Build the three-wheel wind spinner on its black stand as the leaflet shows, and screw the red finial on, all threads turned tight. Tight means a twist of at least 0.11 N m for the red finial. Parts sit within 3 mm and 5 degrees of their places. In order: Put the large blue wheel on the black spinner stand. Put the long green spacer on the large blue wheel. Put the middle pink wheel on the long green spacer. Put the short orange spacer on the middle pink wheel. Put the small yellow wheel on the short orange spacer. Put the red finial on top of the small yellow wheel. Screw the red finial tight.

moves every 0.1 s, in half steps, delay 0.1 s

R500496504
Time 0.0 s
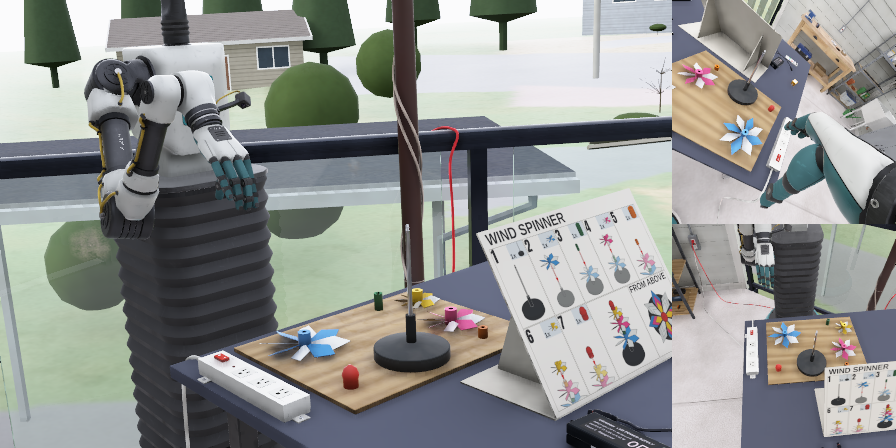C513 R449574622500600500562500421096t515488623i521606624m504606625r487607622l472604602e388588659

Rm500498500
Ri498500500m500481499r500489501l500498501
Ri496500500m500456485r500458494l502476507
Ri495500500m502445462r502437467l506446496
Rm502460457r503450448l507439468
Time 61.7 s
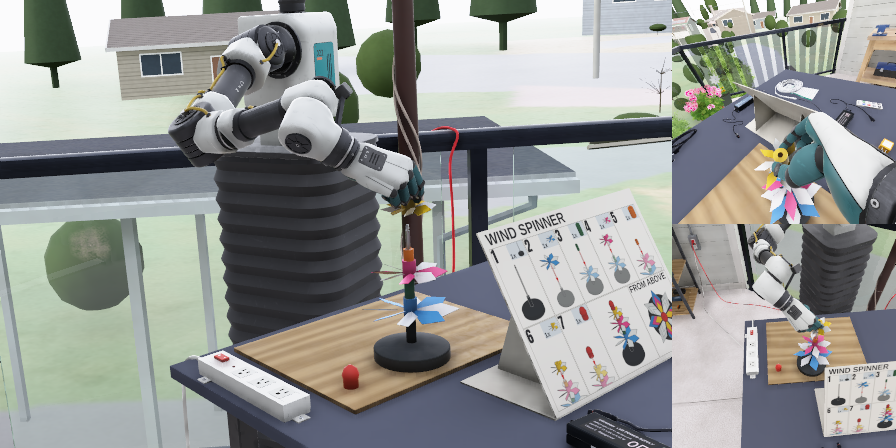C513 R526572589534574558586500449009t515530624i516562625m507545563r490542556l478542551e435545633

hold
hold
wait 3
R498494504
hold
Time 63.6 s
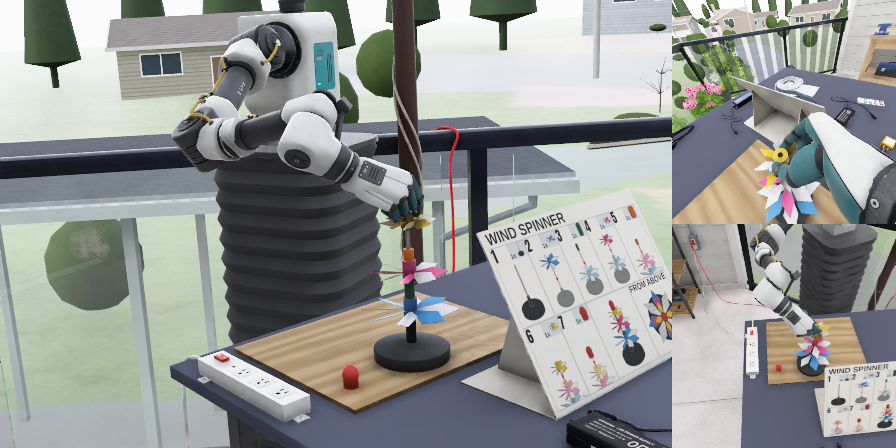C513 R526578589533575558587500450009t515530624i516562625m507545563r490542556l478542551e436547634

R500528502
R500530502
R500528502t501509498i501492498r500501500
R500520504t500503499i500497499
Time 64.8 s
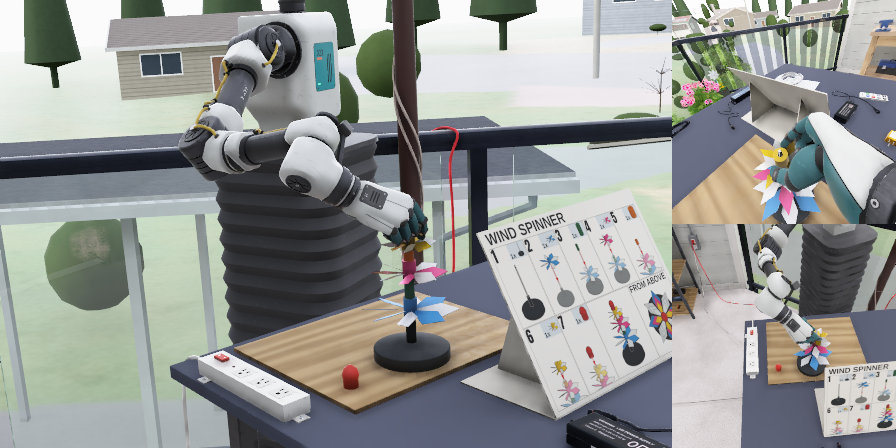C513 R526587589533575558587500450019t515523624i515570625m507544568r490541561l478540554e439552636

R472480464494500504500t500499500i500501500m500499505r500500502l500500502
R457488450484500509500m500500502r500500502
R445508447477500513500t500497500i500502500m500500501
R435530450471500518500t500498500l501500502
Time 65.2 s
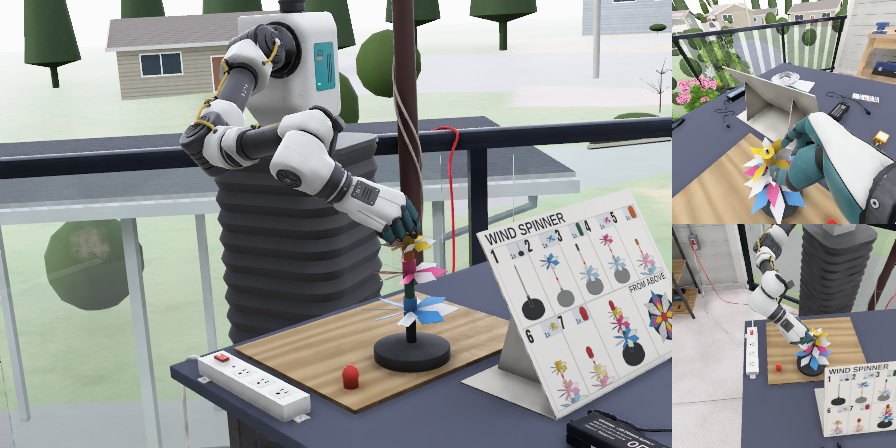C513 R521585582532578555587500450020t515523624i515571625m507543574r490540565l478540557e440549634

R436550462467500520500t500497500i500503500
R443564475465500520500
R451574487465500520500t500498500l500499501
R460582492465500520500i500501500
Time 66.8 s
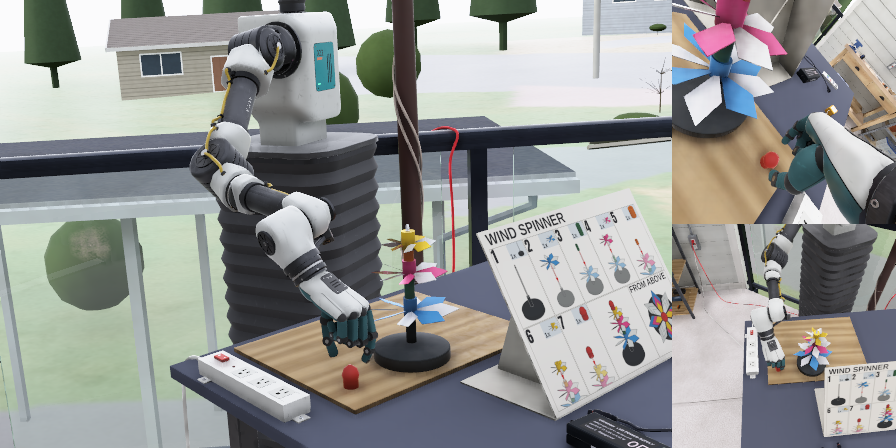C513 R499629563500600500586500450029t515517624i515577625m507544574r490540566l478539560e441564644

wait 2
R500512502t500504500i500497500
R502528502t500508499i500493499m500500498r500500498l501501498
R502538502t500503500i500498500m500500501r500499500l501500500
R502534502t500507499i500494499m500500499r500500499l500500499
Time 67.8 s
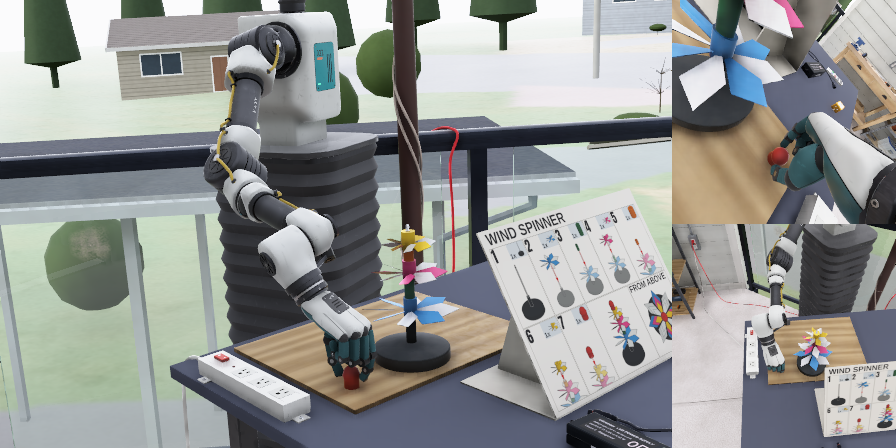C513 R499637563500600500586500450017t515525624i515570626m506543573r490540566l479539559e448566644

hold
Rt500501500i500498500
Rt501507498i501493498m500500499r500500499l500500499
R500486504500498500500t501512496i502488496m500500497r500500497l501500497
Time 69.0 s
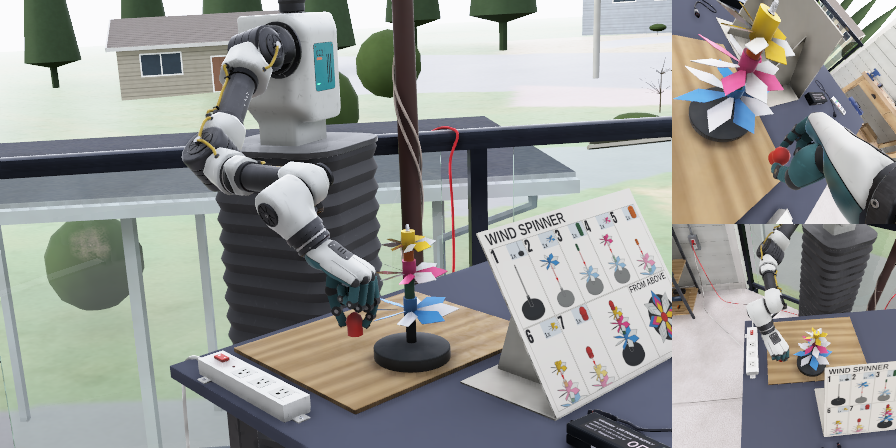C513 R502613565500600500597500474012t515527624i515566625m507544567r490540560l479539554e439557639

R517408519500460500500m500500497r500501498l500501498
R517412523500460500500
R517416525502460500500
R522420529502460500500m500501499r499501499l500501499
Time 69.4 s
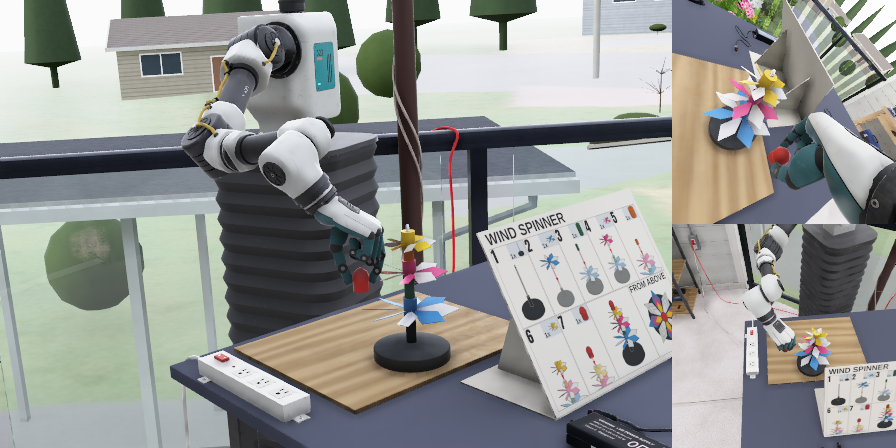C513 R505596568500600500600500501012t515528624i515566625m507544564r490541557l478541552e441550634

R526422535502460500500
R534428542500460500500
R541436548500462500500r500502499
R551444555500462500500
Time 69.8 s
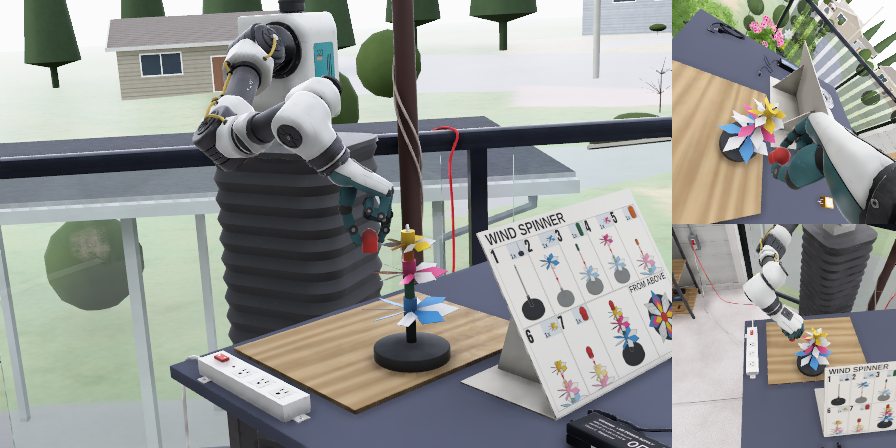C513 R510582574500600500596500528013t515528624i515566625m507545563r490542556l478541551e447547632

R560454563500462500500
R561466561500466500500
R555478553500474500500
R540492538500486500500
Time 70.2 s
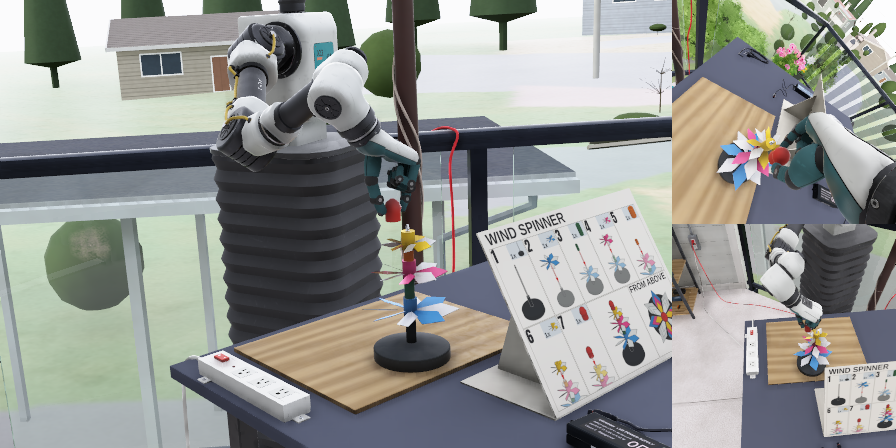C513 R521573585500600500586500551013t515528624i515566625m507545563r490543556l478542551e459548632

R521506523502494500500
R507510510502498500500
R498506504
hold
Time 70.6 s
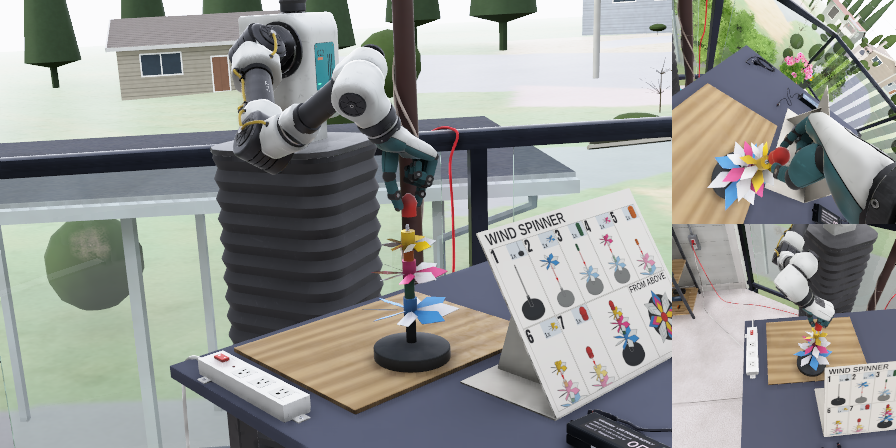C513 R527573590500600500582500557013t515528624i515566625m507545563r490543556l478542551e464550634

hold
hold
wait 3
R496498502
R494500502t500514496
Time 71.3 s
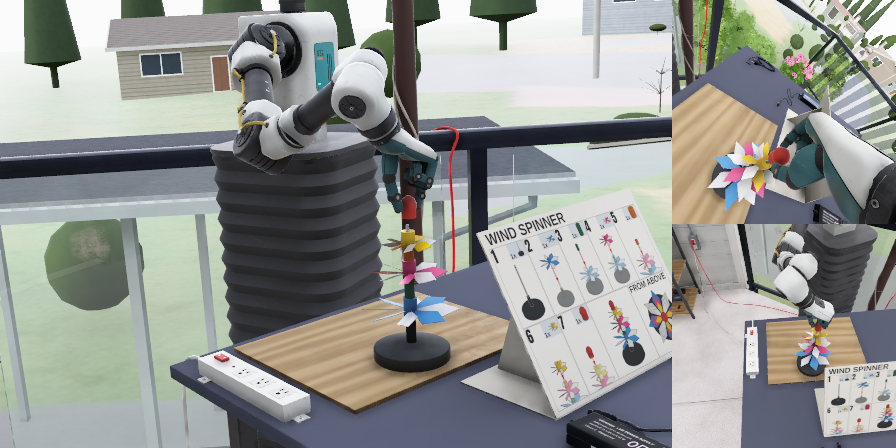C513 R527574590500600501582500557013t515528624i515566625m507545563r490543556l478542551e464551634

R494504502
R496508502
R498510502
R500510504
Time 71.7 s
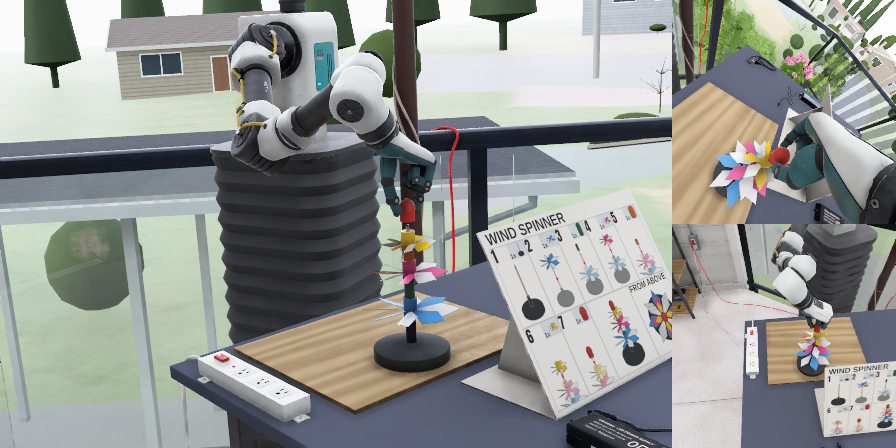C513 R526576590500600501582500557013t514528624i515566625m507545563r490543556l478542551e463551634

R500510504
R498512504
hold
hold
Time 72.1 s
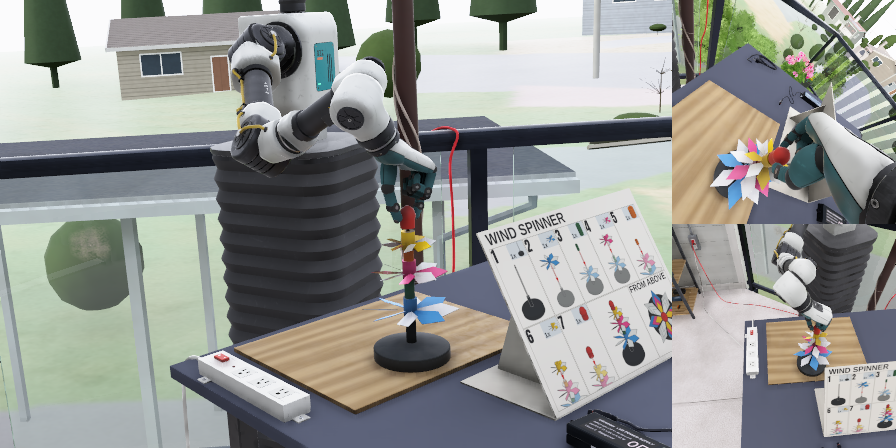C513 R526578590500600501582500557013t515528624i515566625m507545563r490543556l478542551e463552634

hold
R500498502498542500500
R498498502498584500500t501512497i502487497
R496498502498604500500t500512497i502488497
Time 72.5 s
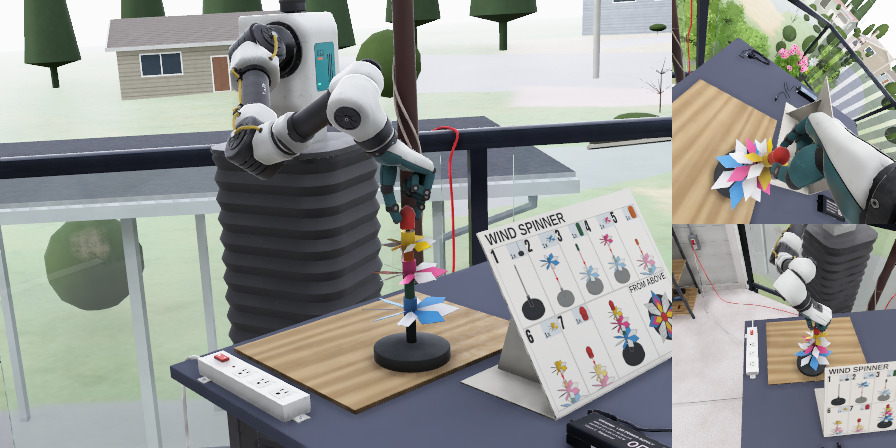C513 R526579590499600500590501543013t515528624i515566625m507545563r490543556l478542551e460553635

R498498502500604498500t500511497
R500498502500602498500
R500498504500602498500t501510498i501488497
R500498504498602500500
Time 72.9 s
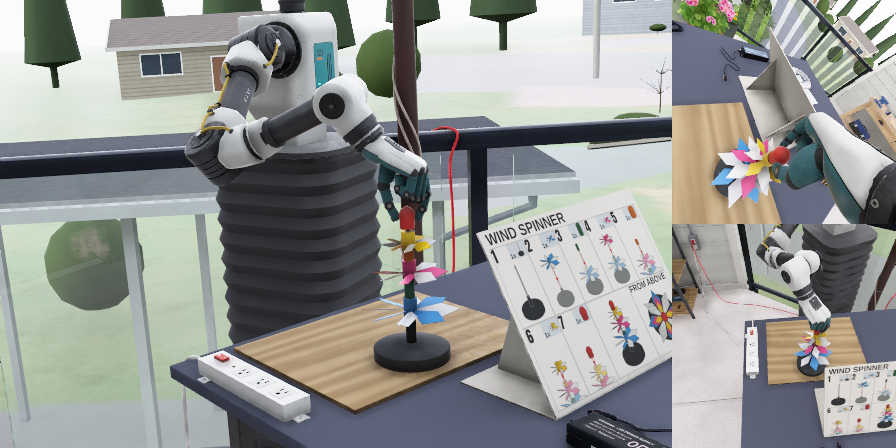C513 R526578590500600500597500475013t514528624i516567625m507545563r490543556l478542551e441555637

R500498502498606500500
R500498502500610500500
R498498502500612500500
R498500502500612502500
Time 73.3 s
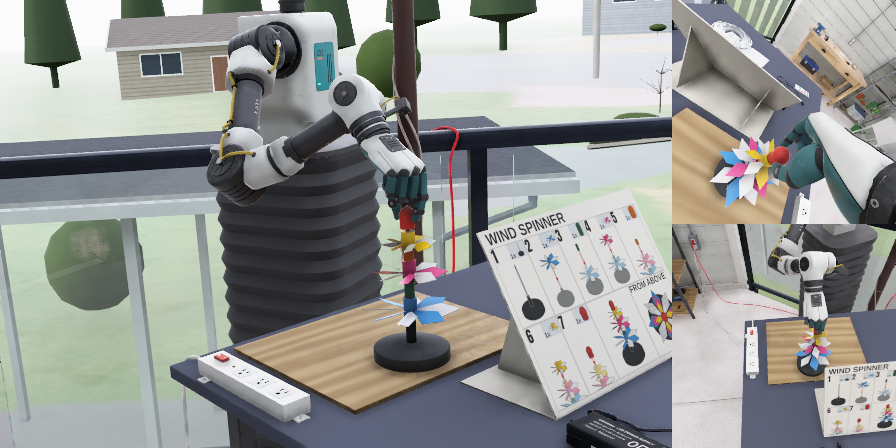C513 R526578590501600500557500418013t515528624i516567625m507545563r490543556l478542551e449567645

R498498504500606502500
R498498504500598502500i501489497
R498498504498574504500t500505499i500495499
R498498504498544504500t501500500i500501500
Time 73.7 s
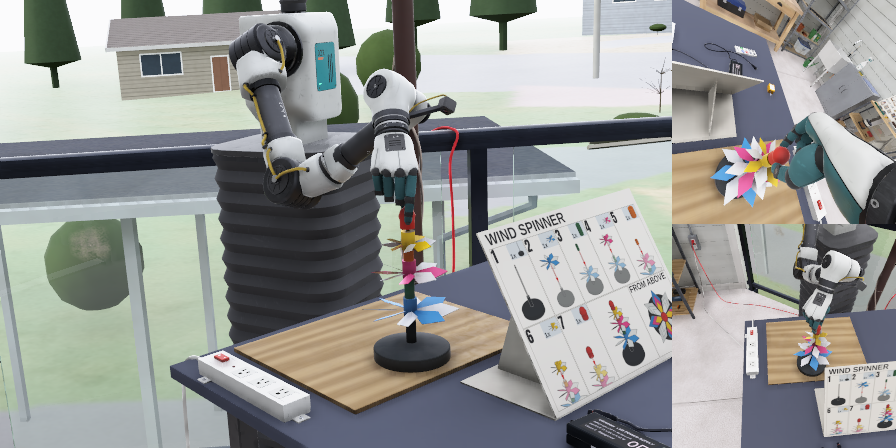C513 R526578590501600500493500400013t515528624i516566625m507545563r490543556l478542551e474575657

R496498504500502502500t500498500i500502500
R496498504500460500500t500497500i500503500
R496496502500424500500
R498494502498400500500t500498500i500501500m500500501r500499501l500500501
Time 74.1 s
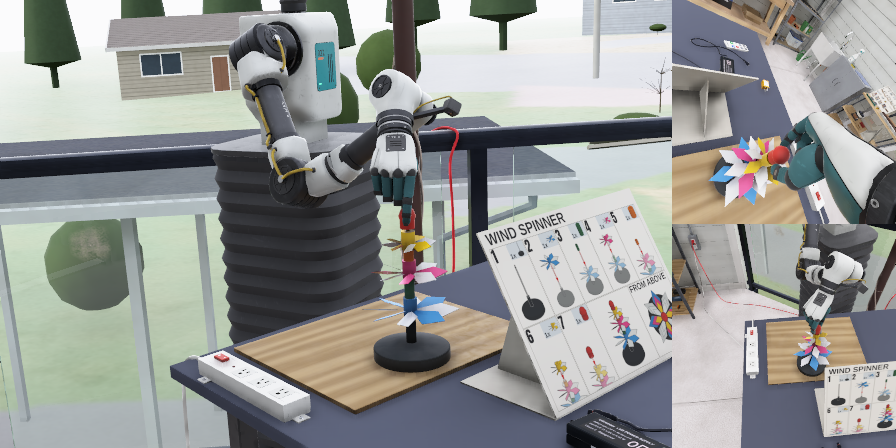C513 R526579590500600500499500400017t515525624i515570625m507545563r490543556l478542551e477575658

R500492502500390500500m500499505r500498504l500499504
R502494504500388500500t500499500m500498507l501497504
R504494506502388498500m500499507r500498506l500499504
R504494506502390498500m500500506r500500504l500500503
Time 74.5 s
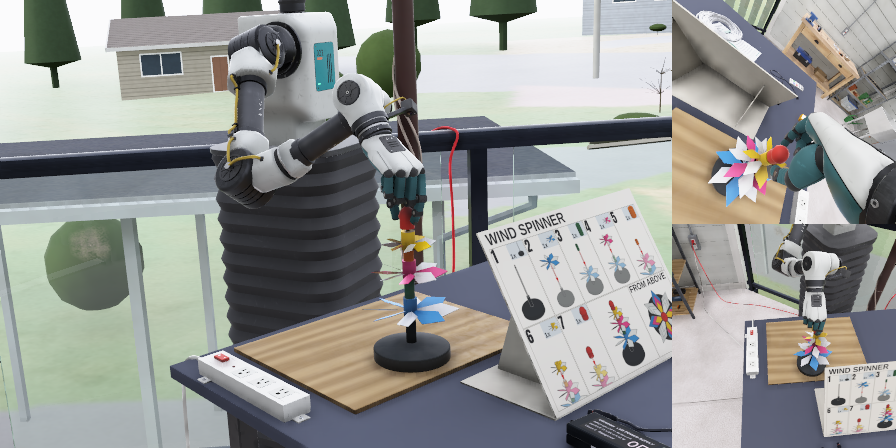C513 R525579590498600499565501424018t515524624i515570625m507543569r490541560l478539554e453569647

R502492504502390498500r500500504l500500503
R502492502502394498500r500500502
R502492502502398496500r500500502l501500502
R502492502502398498500r500500502
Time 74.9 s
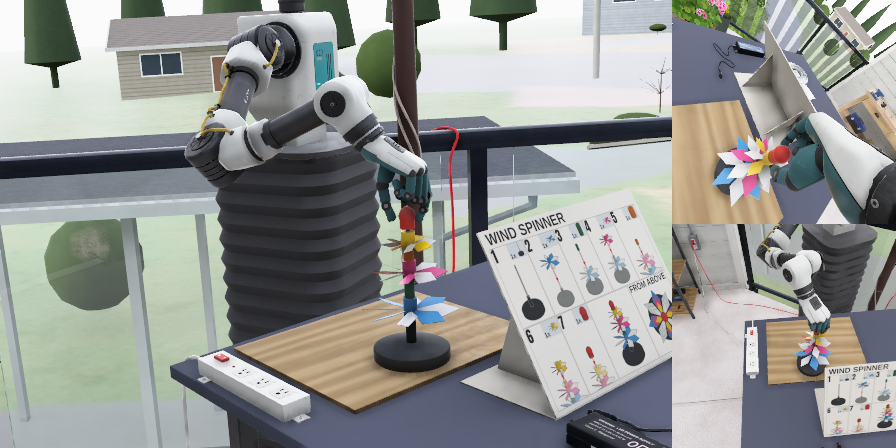C513 R525579590498600500599502486018t515524624i515571625m507543573r490541564l478539558e441555638

R502494502500400498500t500504500i500495500m499500501l501500502
R504494504500426498500t500503499i500496499l500500501
R502496506500462498500t501507498i501493498m500500498r500500498l500500499
R498496504500518500500t501510497i501490497m500500497r500500497l500500497
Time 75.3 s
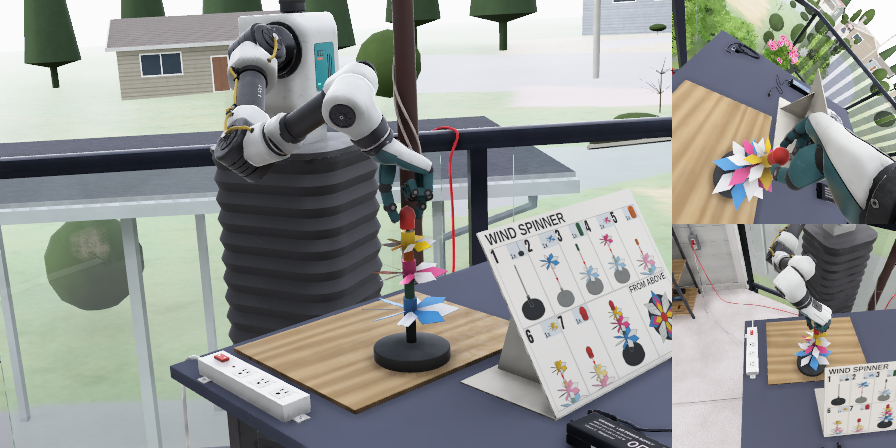C513 R526578590500600500591500542015t515526624i515568625m506543574r490541566l479539560e455553635

R496494502500568500500i501492498m500500497l501500497
R496494504500596500500m500500497r500500497
R498494504498600500500m500500497r500500497l501501498
R500494504498602500500t501507499i501491498m500500497l501500498
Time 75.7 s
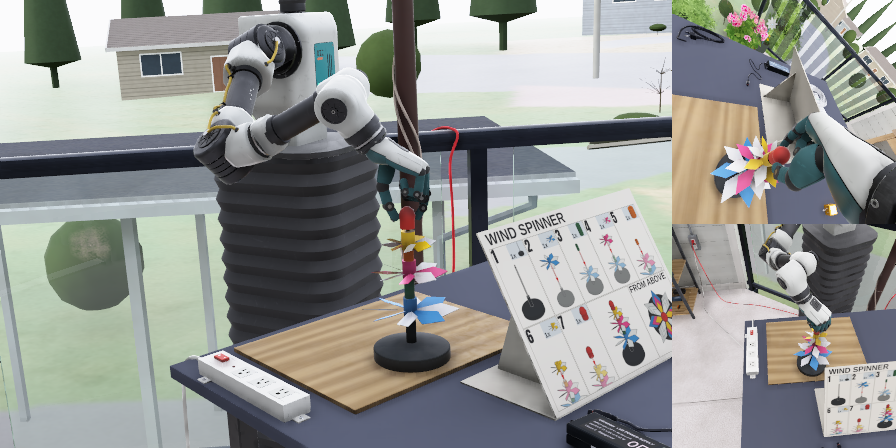C513 R526578590499600500600501500013t515528623i516568625m506543570r490541562l479540556e445554636

R502494504498604498500i501490498m500500497r500500497l500500498
R502494504498606498500
R500494502498606498500m500500497r500501497l500500498
R500494502500610500500
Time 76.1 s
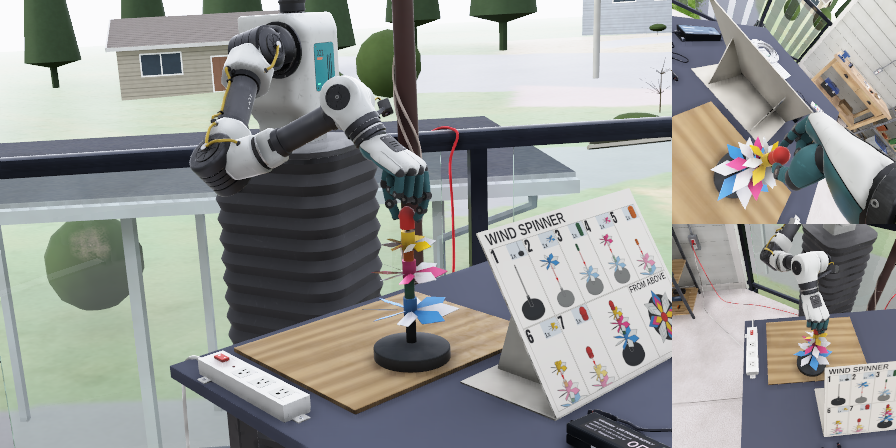C513 R526578590500600500577500437013t515528624i516568625m506543566r490541559l479540554e442561641

R500494502500614500500
R500494504500612502500t501508498m500501498r499501498l500501499
R500494504498602502500t501510498i501490498l500501499
R500494504498586504500t500507499i500493499m500501499r500501499
